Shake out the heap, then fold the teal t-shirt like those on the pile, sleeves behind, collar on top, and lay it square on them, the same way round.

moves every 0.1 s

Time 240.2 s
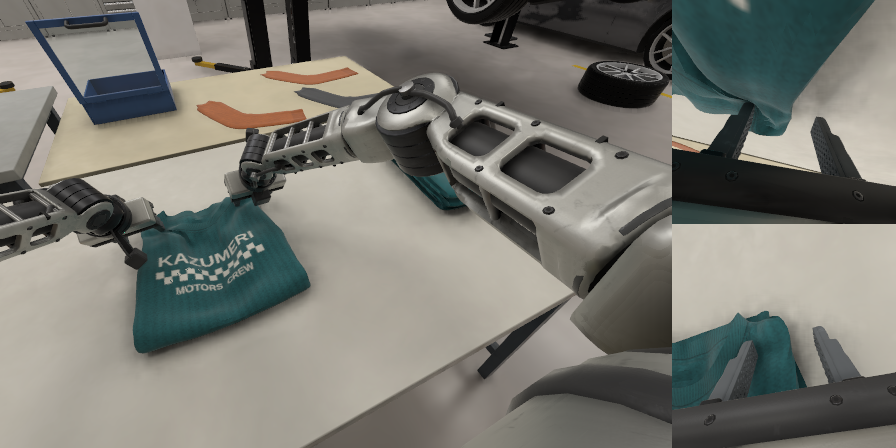C545 R451614385466581547586507550059e524537325 L399614358480582554410507456060e402538263 E474545

R500509500 L500509500e503504501
R500506500499500499500 L500506500e503501502
L500505499500500500500e501500501
R500503500
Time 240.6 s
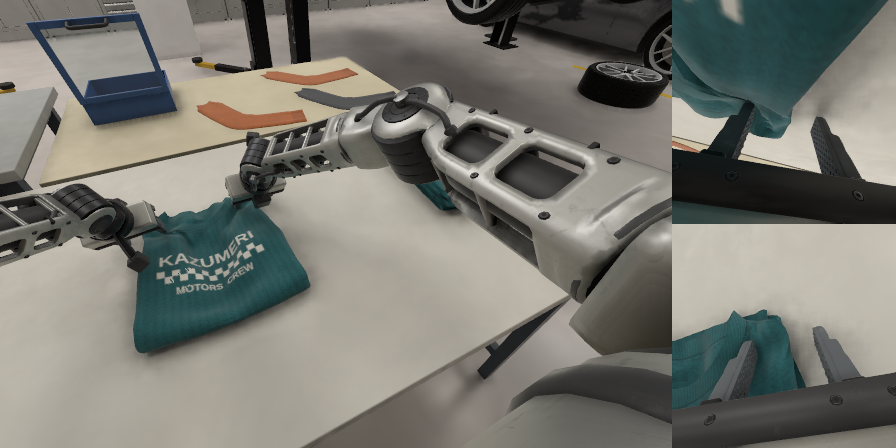C545 R450616385466582547586507550059e523539324 L399615358481581555410508457060e402539264 E474545

hold
hold
R498503499500500500489 L501505501499500500488
R496503498500500500477 L503504502499500500476
R495503497500500499500 L505504502
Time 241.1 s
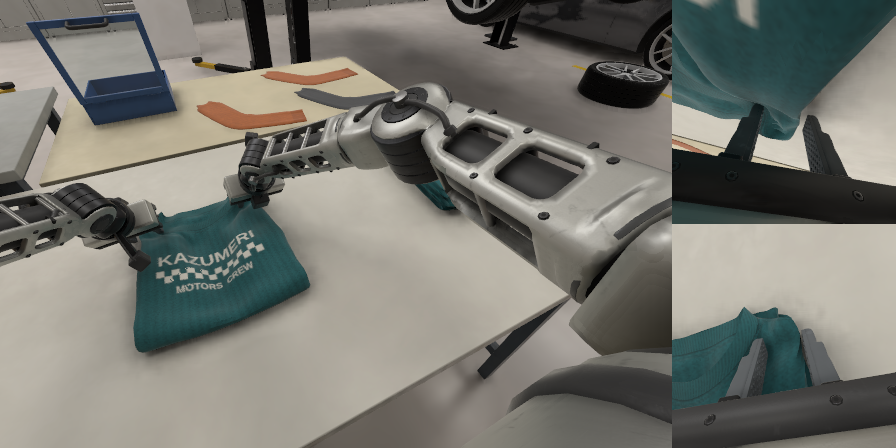C545 R449616385465581547586508550036e523539324 L401615359481581556410509457036e403539264 E474545

R497503498500500499490 L503505501498500501490
R495503497500500499490 L505505501498500501490
R496504498500500499490 L505506501499500501490
R495503497500500499490 L506506502499500500490
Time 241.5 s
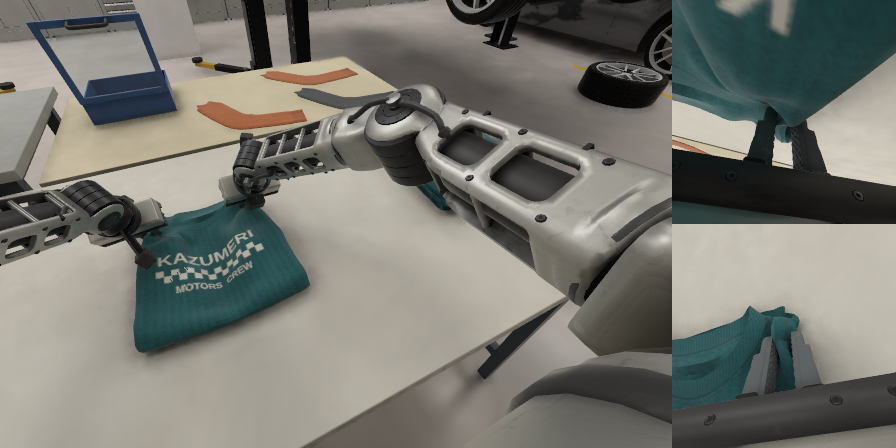C545 R447615384466581547586507550017e521539324 L402615360480581555410508457017e404539265 E474545

R495504497499500499492 L505506501499500500492
R494504497499500499492 L506506502499500500492
R495504497 L506506502499500500495
R497504497 L505507501
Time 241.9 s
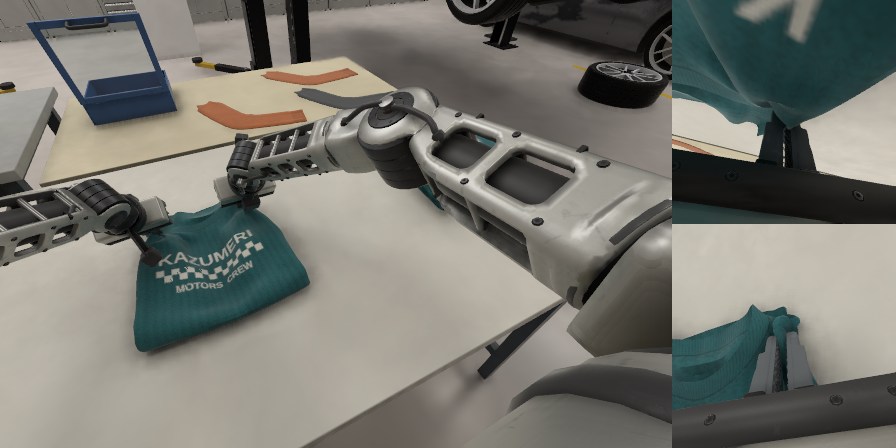C545 R445615383467582547587507550008e519540323 L404615361480581555410507457004e405539266 E474545

hold
hold
hold
L502506499498500499490
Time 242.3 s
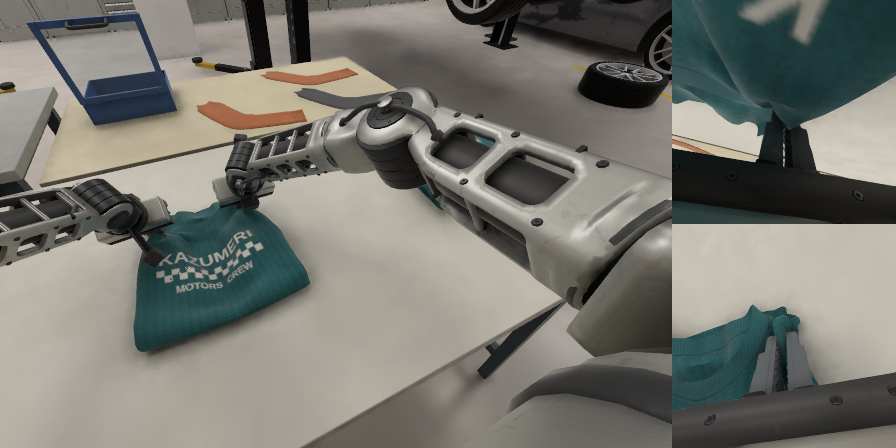C545 R445615383467582547587507550008e519540323 L404615361480581555410507456004e406539266 E474545

R500504499499500500500
hold
hold
hold
R500495498 L502497498
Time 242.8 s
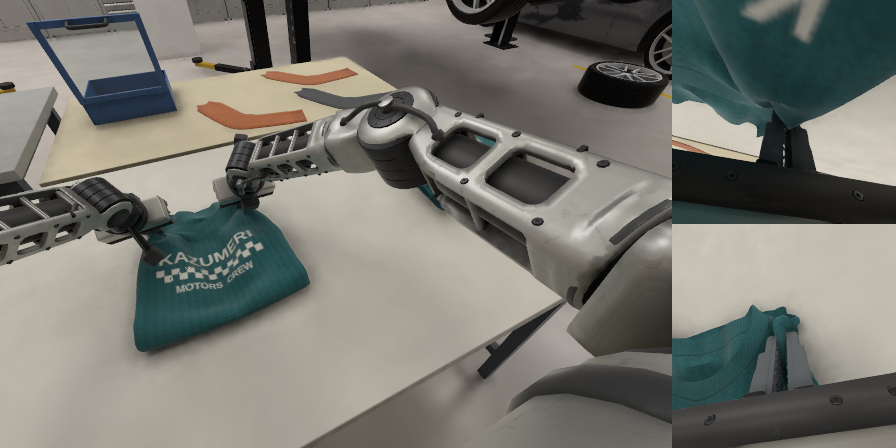C545 R445615383466581547587507549008e519540323 L404615361480581555410507456004e406539267 E474545

R501485497 L503487497
R502478497500500500495 L502480497
R502476497e507477504 L502476496
R502478496e506481504 L502478496
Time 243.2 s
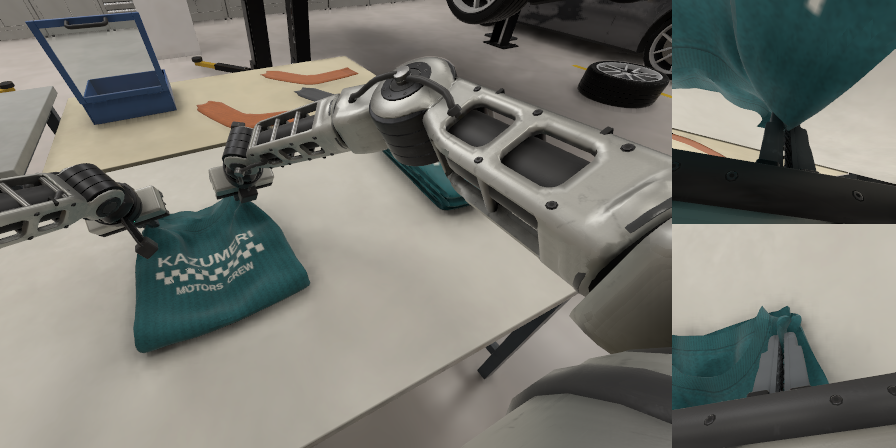C545 R446607381466582547587507550004e522532324 L405607359480582554410507456004e403534264 E474545

R502482496e507484503 L501482496
R502490498 L501490498
hold
hold
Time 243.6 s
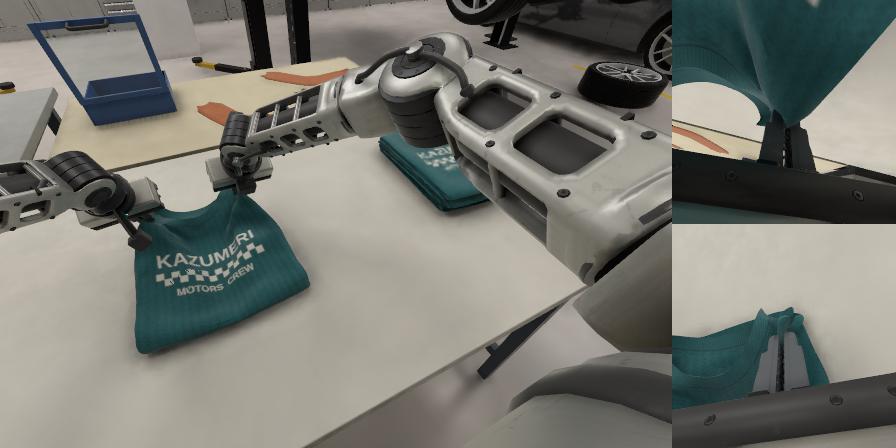C545 R446603380466582547587507550004e524529325 L406603358480582554410507456004e401531263 E474545

hold
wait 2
L500500500
R499503501499500499500 L500502501
R499510504497500498500 L497510503498501499500
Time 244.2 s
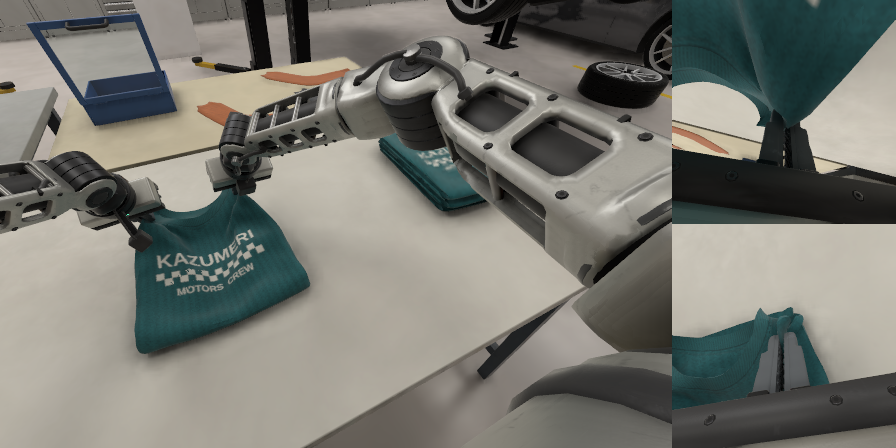C545 R446604380467583546587507549004e523529325 L406604359481582554410507457004e401531264 E474545

R499517506495500497500 L496518504495501498500
R499520506495500497500 L496520504494500497500
R500517504496499498524 L496517503494500497524
R503510504497499498500 L494510500495501498500
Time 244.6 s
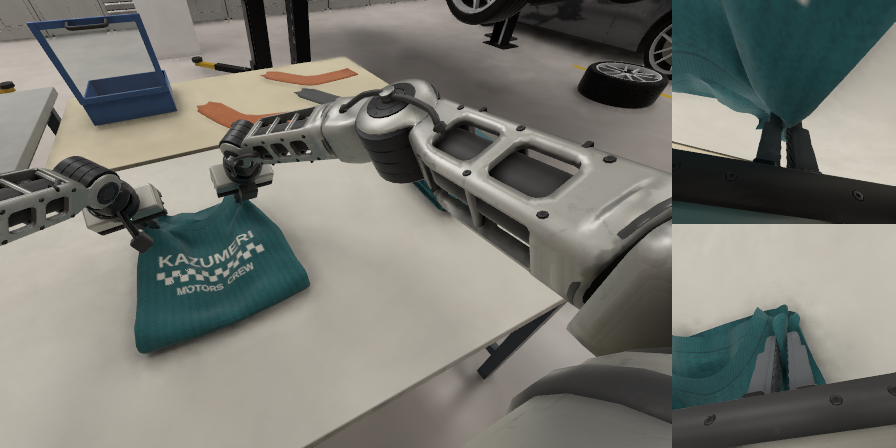C545 R446611383470587540586507550024e518538322 L404611360485587546410507457022e406538267 E474545

R506503504497500498540 L493504497496501498540
R507500503498500497528 L493500495496500499526
R506499502499500497508 L495499495497500501509
R503501499 L498500497
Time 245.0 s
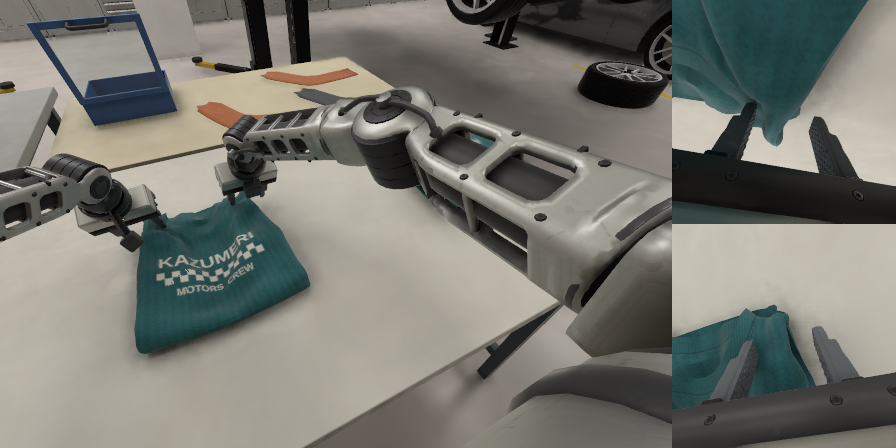C545 R449612384473589537587505550058e517539322 L401612358485589542410505457056e407539267 E474545

R502503498 L500503498
R501507499 L501508498
R501511500 L501511499
R500511499 L500511500
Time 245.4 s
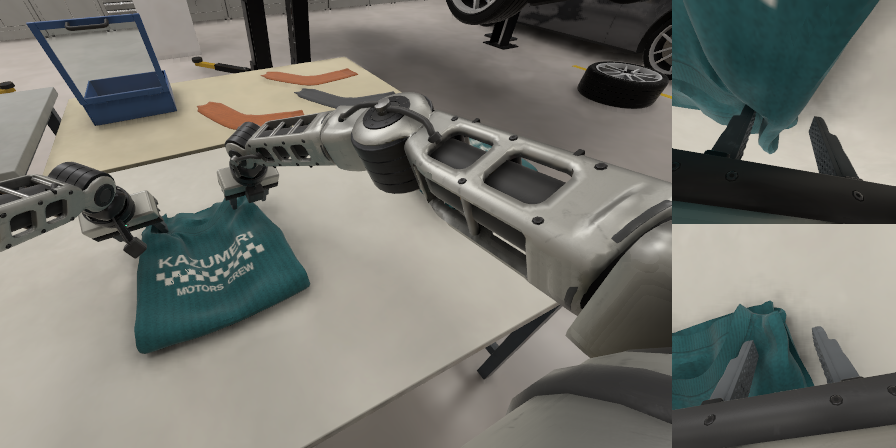C545 R449615383474589537587505549058e517541321 L402615358485589542410505457056e407540267 E474545

R500509499 L500508500
L500505499
hold
R500502500
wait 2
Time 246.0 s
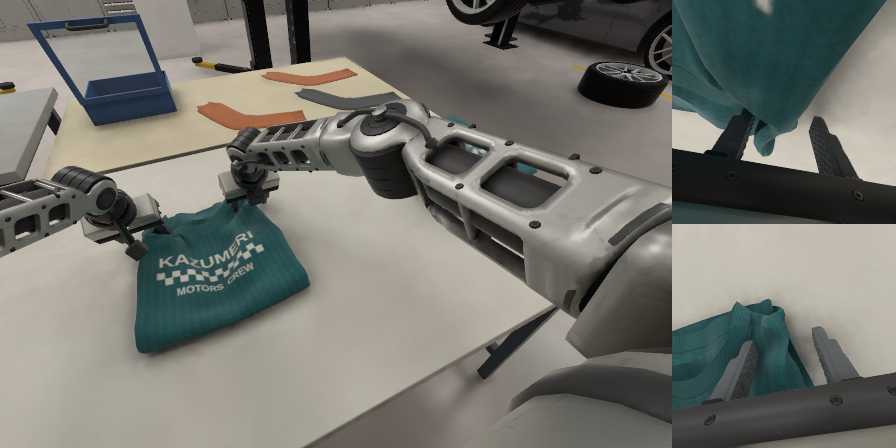C545 R449616383473589537587505549058e517542321 L401616358485589543410506457056e407542267 E474545

R500502500498500502500 L500504500501500496500
R500503500497500504495 L500504500503500492496
R499503500498500503500 L500503500502500494500
R498502499499500502495 L501502500501500497493
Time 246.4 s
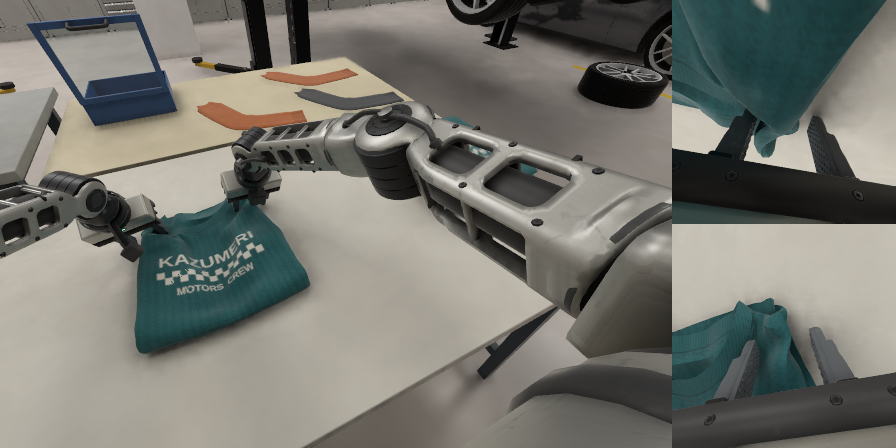C545 R449617383470589535586510549053e518543321 L402616358492589545411514457052e405543265 E474545

R498501498499500501500 L502502501
R498501499499500501496 L502503501500500499495
R497501499499500501500 L503502501501500498500
R497502499499500502494 L502502500501500497494
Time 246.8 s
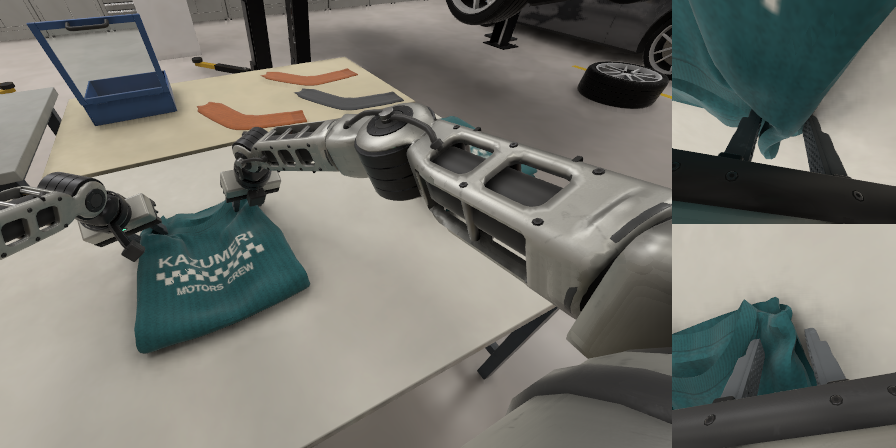C545 R448617382468588534586513549044e518543321 L403616358494588547411517458042e405544265 E474545

R497501498499500502500 L502502501501500497500
R498501499499500502495 L502502501501500498495
R497501499498500502500 L503502501501500497500
R498502499498500502495 L502502501501500496495
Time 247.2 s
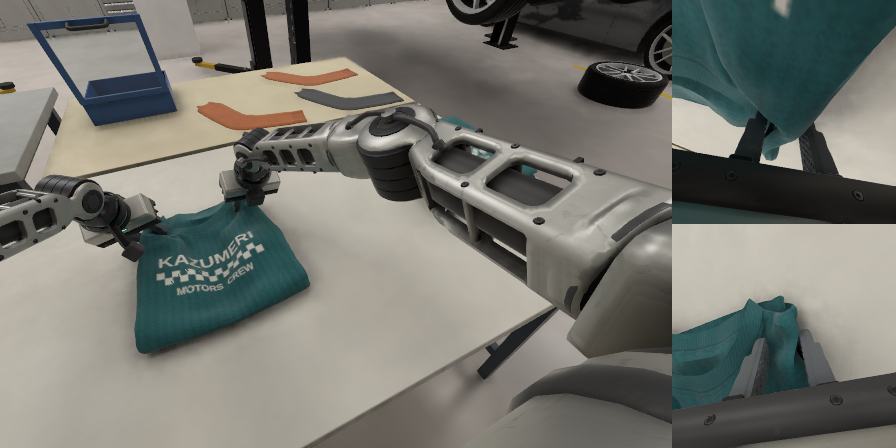C545 R447617382465588532586517549033e519544322 L404616359498587549412521458032e404544264 E474545

R497501498498500503500 L502502501502500495500
R498501499498500503500 L502502500502500495500
R498502499499500502500
hold
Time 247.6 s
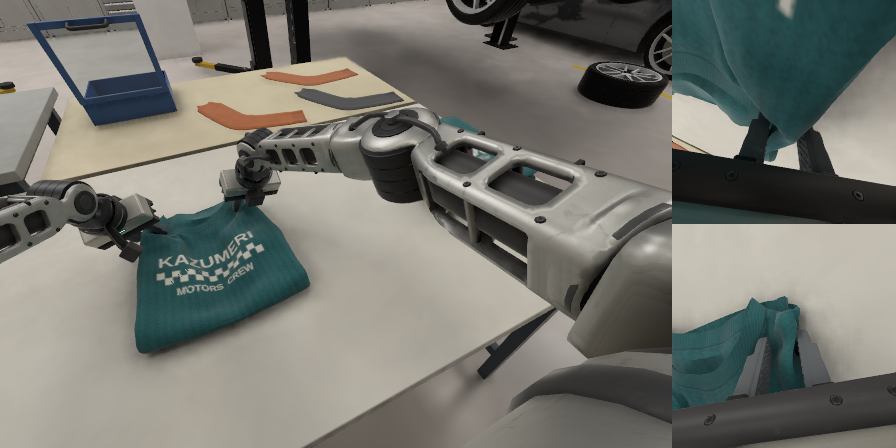C545 R446617381461587530585521548028e520544322 L404616359503586551413528459027e403546263 E474545

R500501500
hold
R500501500500500500495 L501502501500500499496
R499501499499500502500 L502502501501500498500
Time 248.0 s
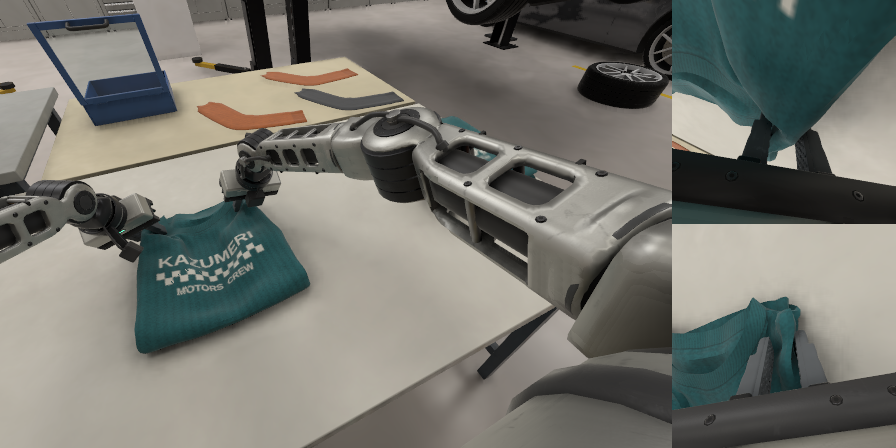C545 R446617381461587530585522548023e520544322 L405616359504586551414529459023e404546263 E474545

R498501499497500504495 L502503501502500496496
R498502499496500505500 L502502501502500495500
R498502500496500506495 L502503500501500496495
R498502499497500506500 L502503500501500496500e498501499
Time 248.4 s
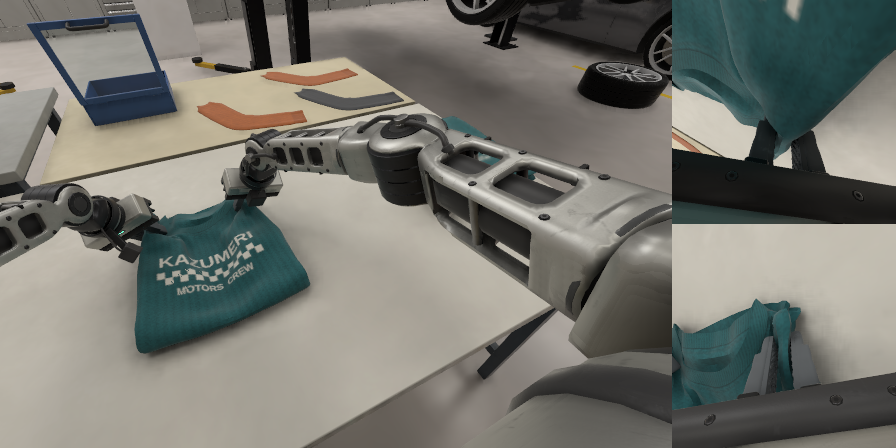C545 R445617381454585526583531547015e522546322 L405616360509584554416535460016e403547262 E474545

R498502499498500504497 L502504500501500497496
R498502499 L502504501
R498503499499500500493 L502504501500500499493
R498503499499499500493 L503504501500500499493
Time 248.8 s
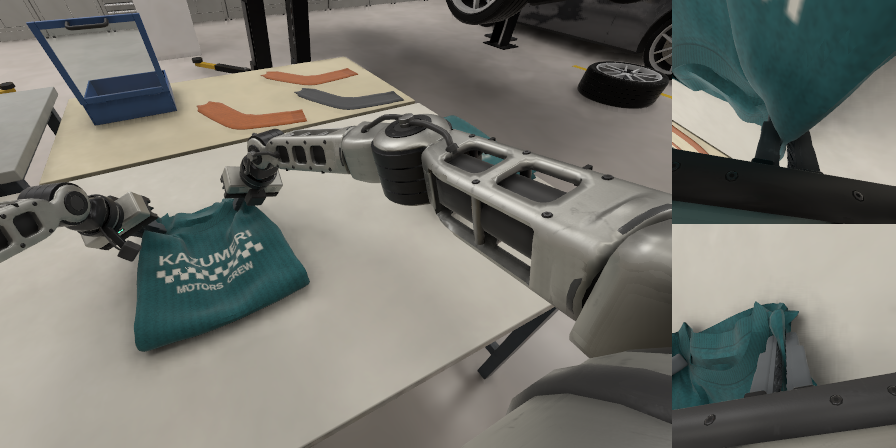C545 R444616381451584524582534546007e523546323 L406615360511583555416538460009e402547262 E474545

R499504500 L502505500
R499504499500500500500
hold
R499504500
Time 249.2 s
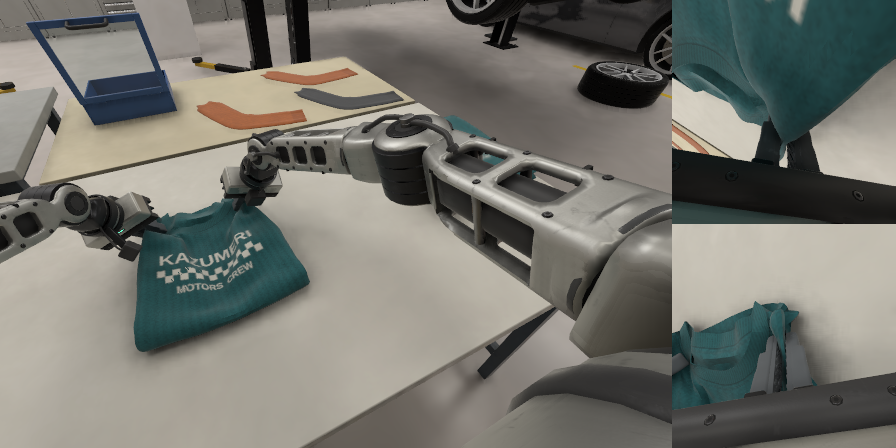C545 R444616380451583524581534547007e523546323 L406615360511582555417538460009e402547262 E474545

hold
hold
R500504500 L502505500
R500503500 L502504500
R501498500500500500500 L501499499
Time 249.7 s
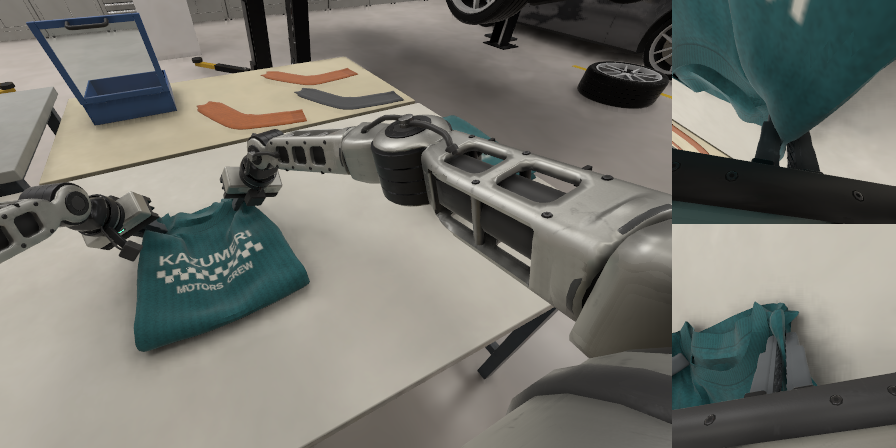C545 R444616380451584524581534547007e523546323 L406615361511582555417538460008e402547262 E474545

R501491500502501500500 L500493498501499501500
R501485499504502501500 L500486497503498502500
R502479498505502503500 L501480496505498503500
R503476496506503504500 L502476495506497503500
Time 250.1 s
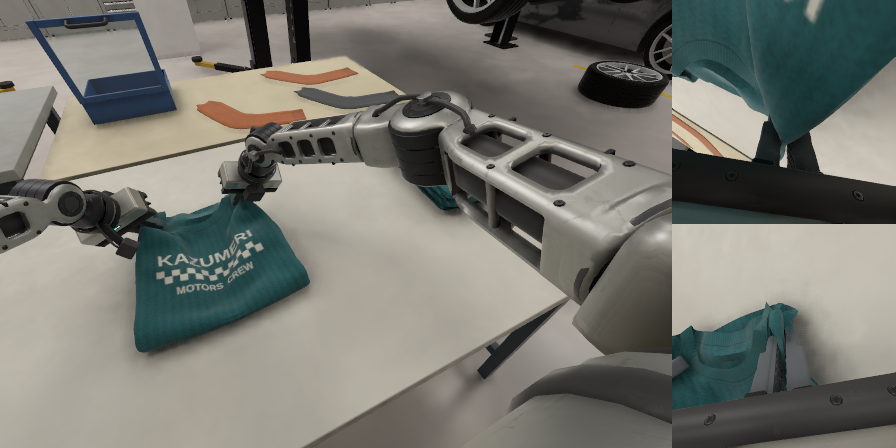C545 R445610379450581529582534547006e529540326 L407610359507580559416537460008e398542259 E474545

R503474494507503504500e517467507 L503474494507497503500
R504473492508503504500 L503473493508497503500
R504475492507503504500 L504475492507497503500e488479488
R503485494503502503500 L503485494504498502500e493488493
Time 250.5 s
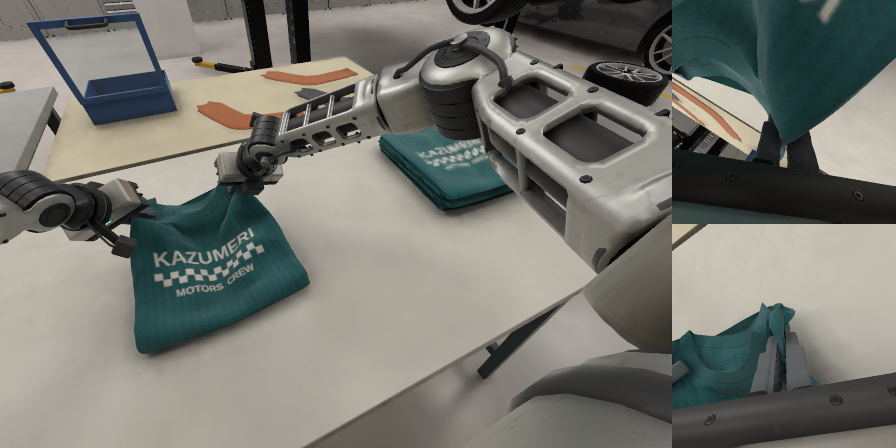C545 R446599376447574541582533547006e535527328 L408599356501574568416537460008e392533254 E474545

Le498495498
hold
L500500501
hold
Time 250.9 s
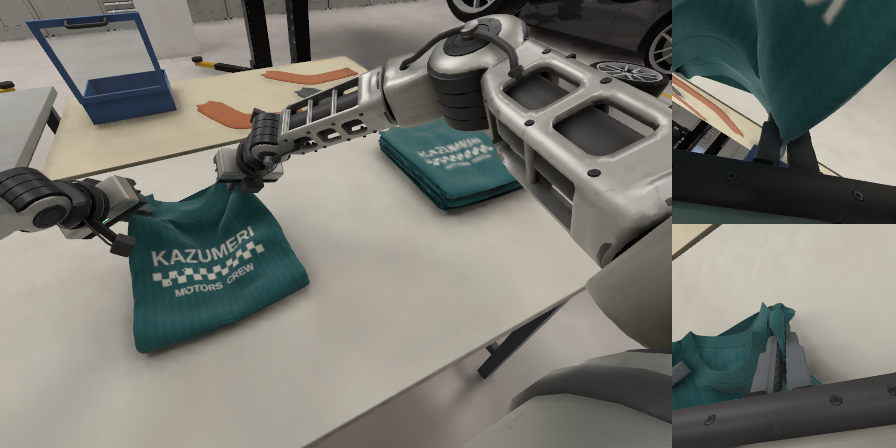C545 R446597376446573541582534546006e536526328 L408597356500573568416537460008e391531253 E474545

hold
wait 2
R503488495503500502500 L502488495503500501500
R506476490506500503500 L504476489506500502500
R509468485506500503500 L506467484507500503500
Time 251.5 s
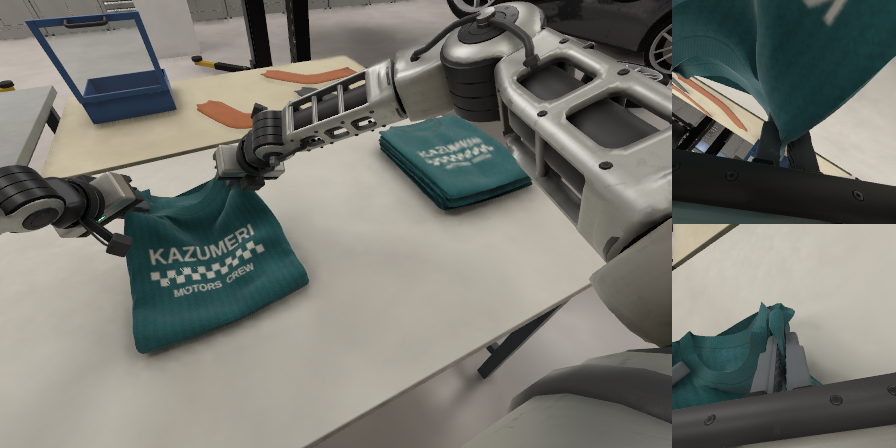C545 R448592374444570544581534548006e540523329 L409592353499570571416538462008e389529250 E474545

R510466482506500503500e525482500 L508466481506500503500
R512465480506500503500 L509465480506500503500
R513464478506500503500 L509464477506500503500
R513465476506500503500 L510464475506500503500
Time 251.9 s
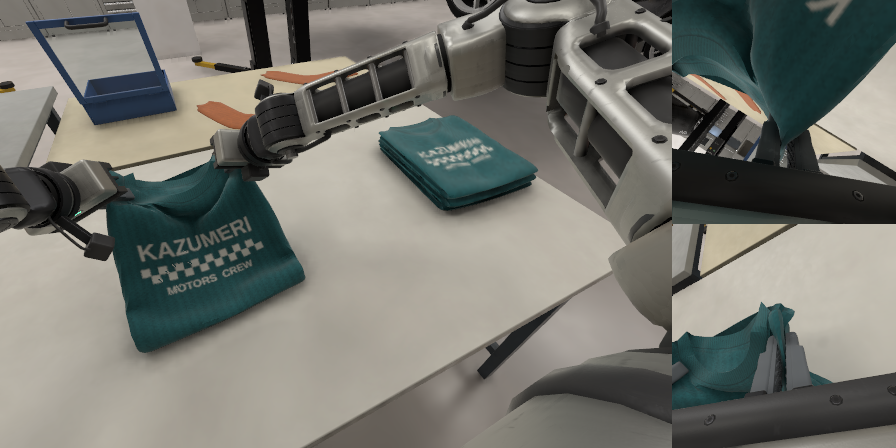C545 R453577365441563550580533551006e552516328 L413577344495563578414537465008e383525240 E474545

R514464474506500503500e523485495 L511464474506500503500
R514465473506500503500e521484494 L512465473506500503500
R514466472506500502500e520486494 L513466473506500503500
R514466472506500502500e519488494 L513466473506500502500
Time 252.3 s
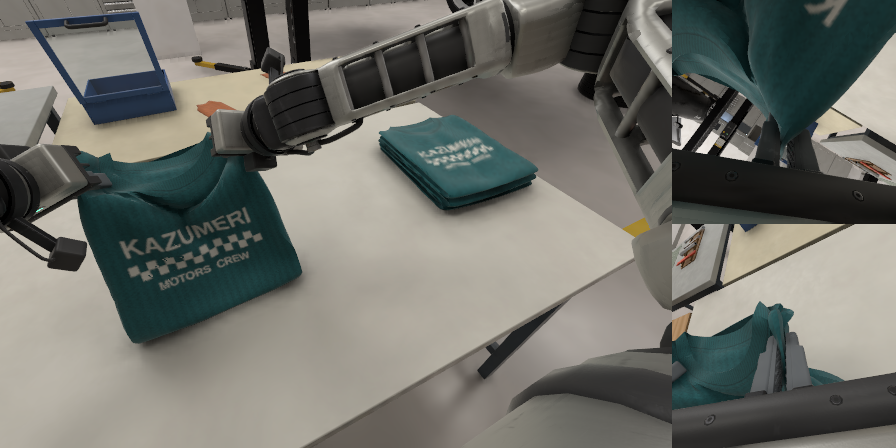C545 R459562353439556556578532554006e561510326 L418561332492555583412536468008e379520230 E474545

R513467473506500503500e516486493 L513467473506500502500
R513467473506500503500e514485492 L513467474505500503500
R512467474505500502500e512483491 L512466476504500503500
R511467477504500501500 L511466478504500502500
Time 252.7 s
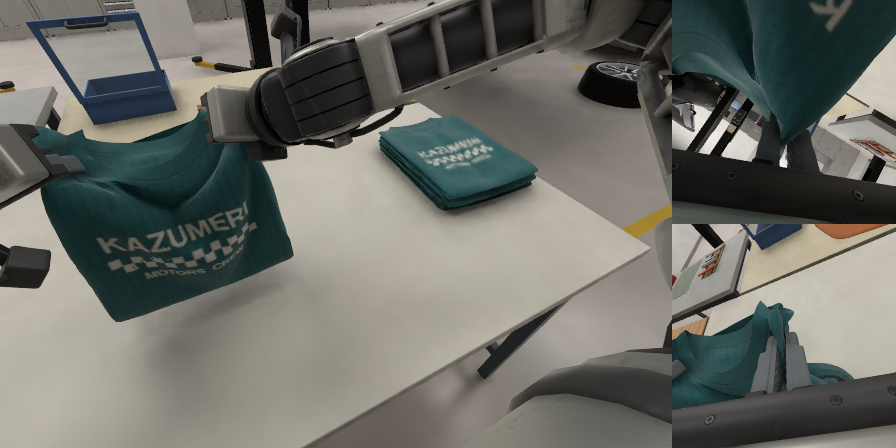C545 R464547341437548561577530556006e568504323 L424547321490548587411535471008e378516223 E474545

R510467480504500501500 L510467480504500502500
R509468482503500501500 L508469483503500501500
R507469485502500501500e509484490 L507469486502500501500
R505472489502500501500e508485490 L505472489502500501500
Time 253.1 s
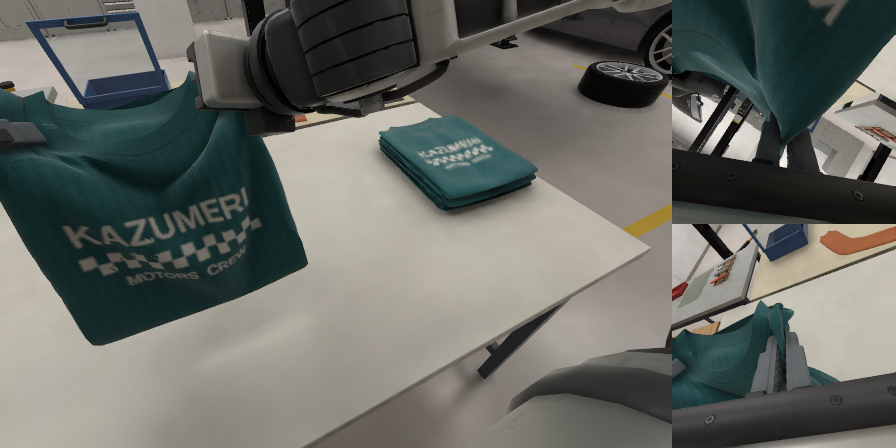C545 R468533333436544563576529558006e572497319 L427533313489543590410535472008e378511218 E474545

R504475492502500501500e507488491 L504475492502501501500
R503480495e505491493 L503480496
R502484497 L501484498
R501491499 L500491499
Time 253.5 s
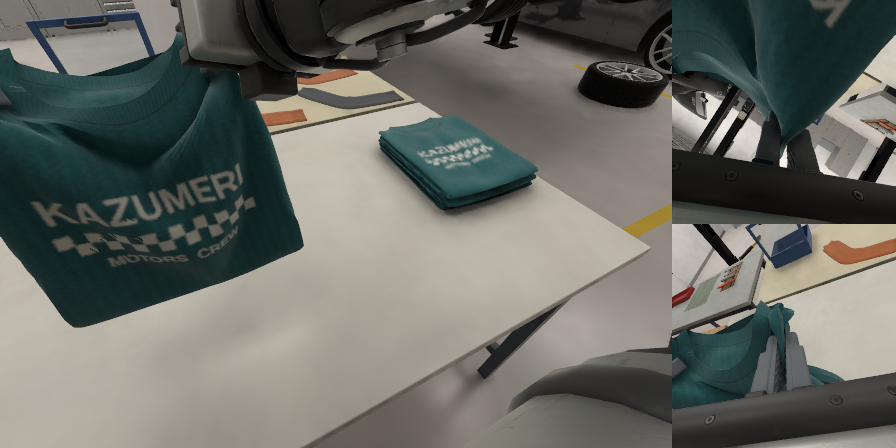C545 R470524331435542564576529558006e574493315 L429524311490542590410534474008e379507216 E474545

hold
hold
hold
hold
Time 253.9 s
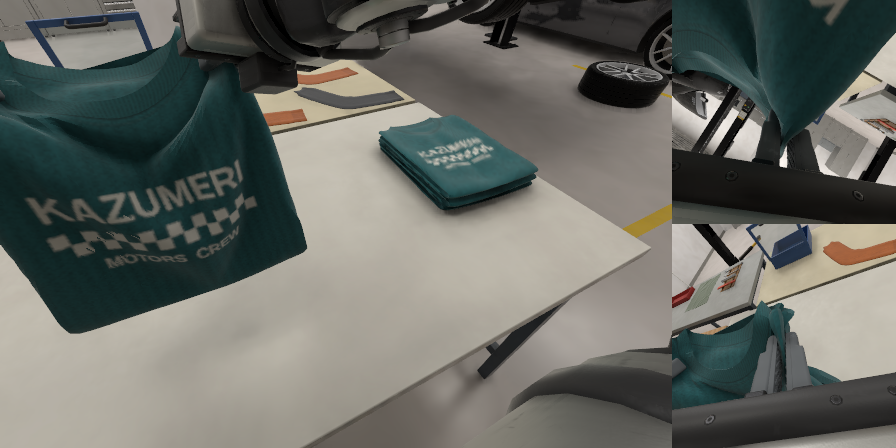C545 R470523331435542564576529558006e574493315 L429523311490542590410534474008e379507216 E474545

hold
E510511
R500500499 E531533
E551555
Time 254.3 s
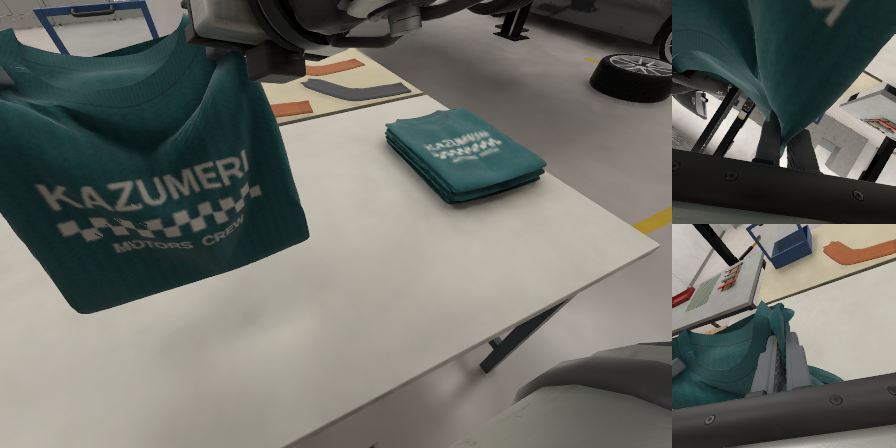C548 R474522332438542566578529555006e578492313 L432522314493542591409534477008e378506221 E476548

E556560
E541544
hold
hold
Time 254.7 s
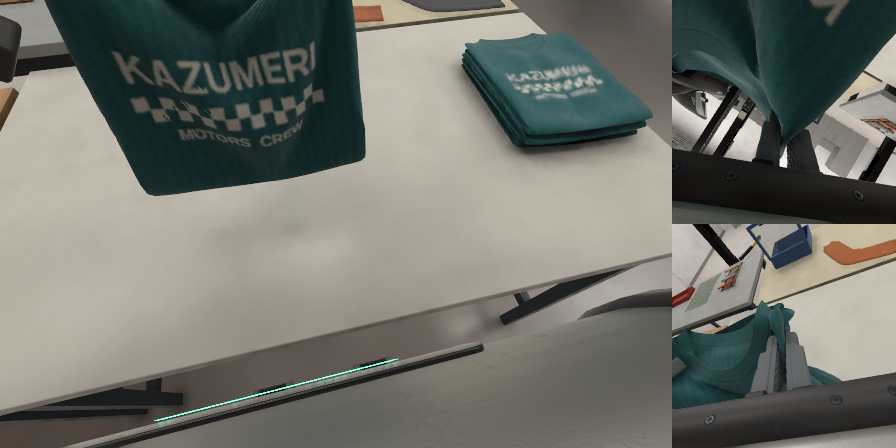C560 R494518339452542577588529539006e592488299 L450518329511542590406534496008e379502249 E488560

hold
hold
hold
hold
hold
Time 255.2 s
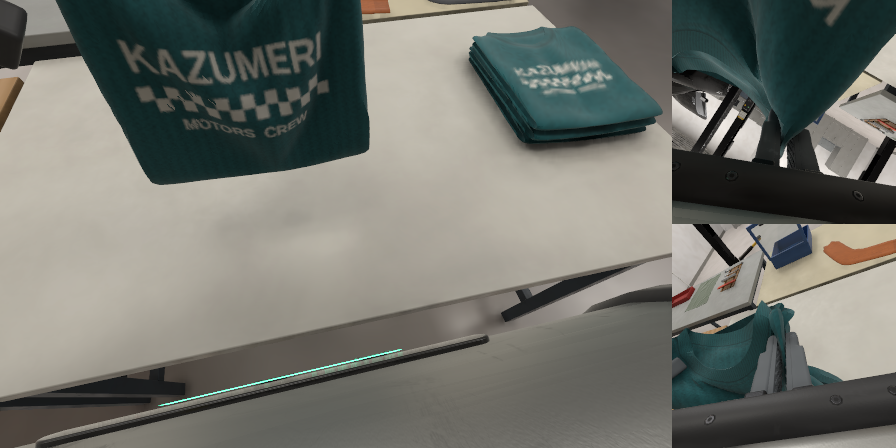C560 R495518339453542577588529538006e593487299 L451518330512542590406534496008e379502250 E488560

hold
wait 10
B499500498
B498500494
B497500488
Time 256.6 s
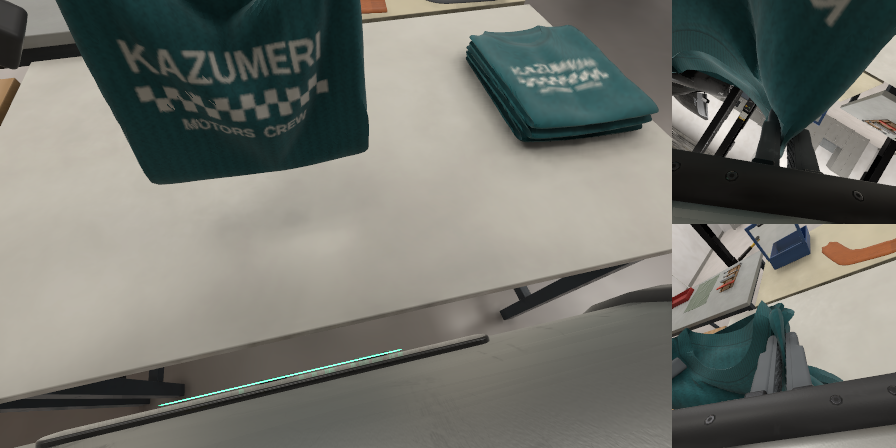C560 R495518339453542577588529538006e593487299 L451518330512542590406534496008e379502250 E488560

B496500481
B494500473
R501500500 L501500500 B493500467
B491500461
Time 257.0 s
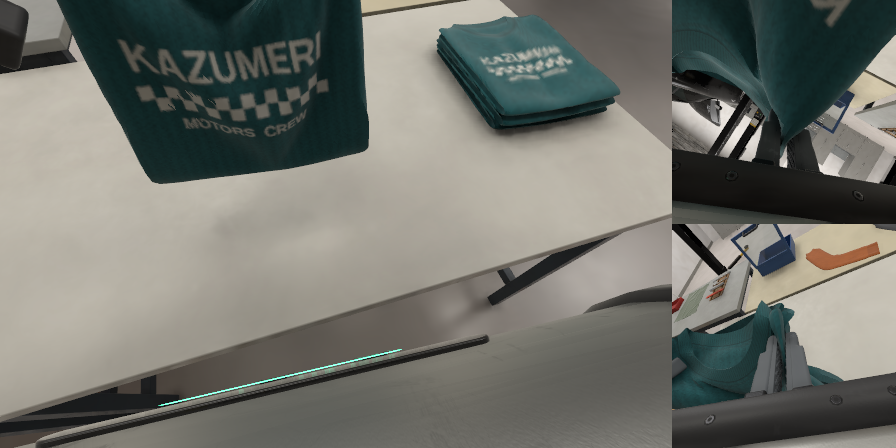C560 R495518339453542577588529538006e592487301 L451518330512542590406534496008e379502249 E488560

B490501455
B489501449
B488501444
R501500500 B486500439
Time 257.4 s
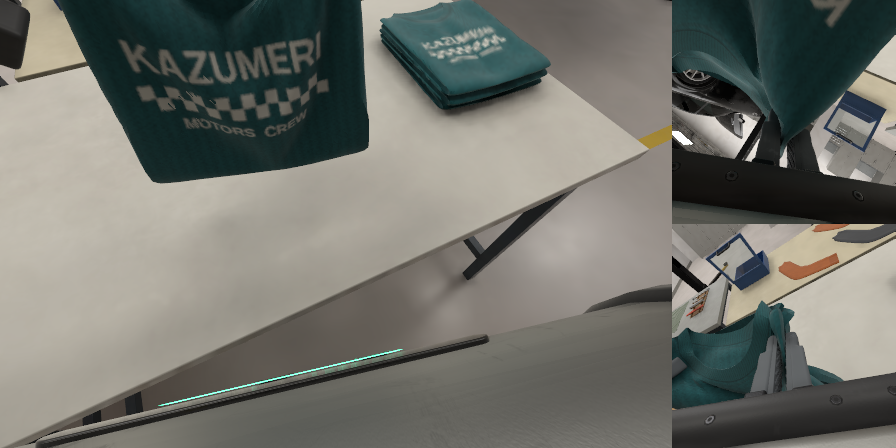C560 R496518339453542577588529538006e591488301 L451518330512542590406534496008e379501248 E488560

L501499500 B485501434
B485501430
B484501427
L500500500 B483501424
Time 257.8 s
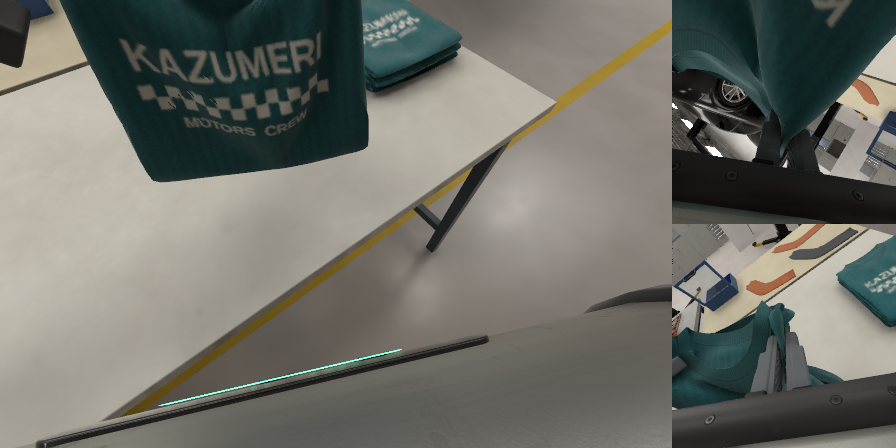C560 R496518339453542577588529538006e591488302 L451518330512542590406534496008e379501248 E488560

R501499500 B482501421
B482501419
B482502417
B482502416
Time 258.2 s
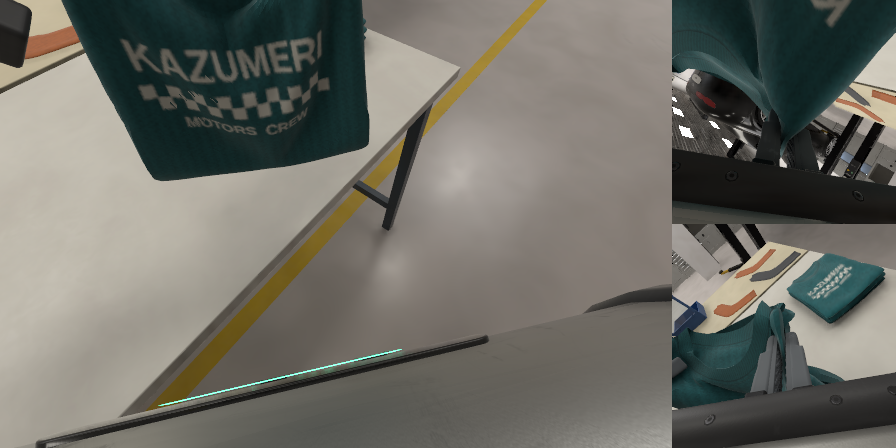C560 R496518339453542577588529538006e591488302 L451518330512542590406534496008e379501247 E488560

L500500499 B481502416
B481501416
B482501416
B482501417
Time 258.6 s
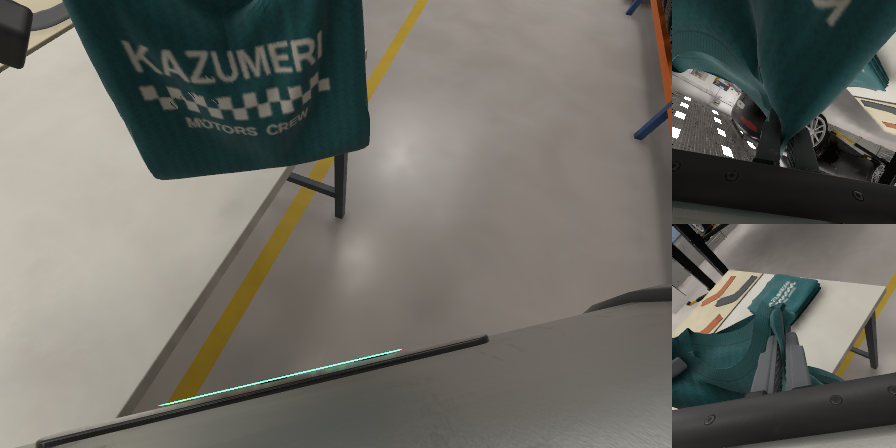C560 R496518339453542577588529538006e591488302 L451518330512542590406534496008e378501248 E488560

B482502419
R500500499 B483502421
R500500499500501500490 B484501424
B484501428
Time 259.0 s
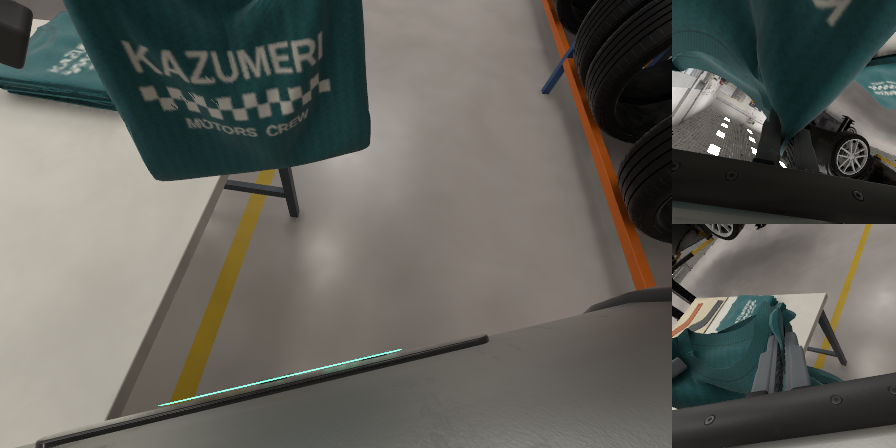C560 R496518339453542578588529538005e591488302 L451518330512542590406534496008e379501248 E488560

B484501431
B486501435
B487500440
B488500445
